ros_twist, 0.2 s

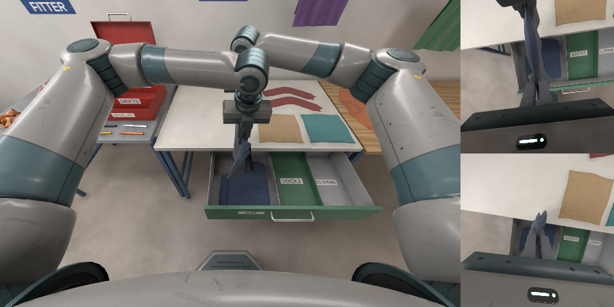R 675 -44 434, 18 0 -98, 1 -100 0, 8. L 513 -45 434, 17 0 -98, 1 -100 0, 8. Base. Head 0 51. Camera 129 -1 842, 62 0 -78, 0 -100 0

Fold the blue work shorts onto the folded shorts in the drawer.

right_twist: {linear: {x: 0.001, y: -0.002, z: -0.001}, angular: {x: 0.00, y: 0.00, z: 0.00}}
right_gripper: {position: 0.004}
left_twist: {linear: {x: 0.001, y: -0.002, z: -0.001}, angular: {x: 0.00, y: 0.00, z: 0.00}}
left_gripper: {position: 0.006}
cmd_vel: {linear: {x: -0.153, y: -0.079}, angular: {z: 0.00}}
head: {pan: 0.00, tilt: 0.00}
